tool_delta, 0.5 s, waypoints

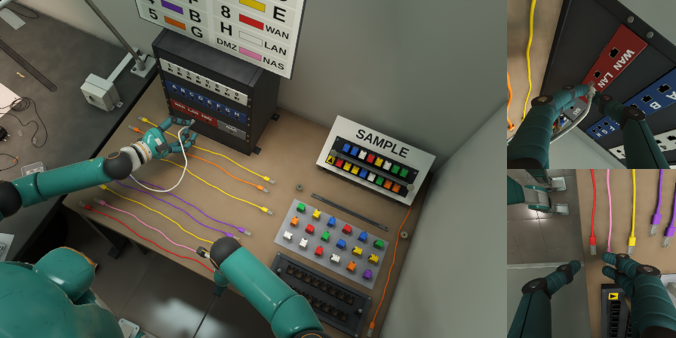R -28 1107 217, -1 100 -1, 44 1 90, 31, tips 0 -25 145, 12 23 146, -12 23 147. L -159 1049 638, 69 25 69, -25 -80 54, 12, tips 0 7 145, 12 -11 143, -12 -33 147. Base. Camera 1171, 3 90 43, 100 -3 0

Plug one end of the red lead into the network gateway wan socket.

R500501502500500500501t500500500i500500500m500500500 L498502501500500500488t500482491i500522488m500500500 B500500500
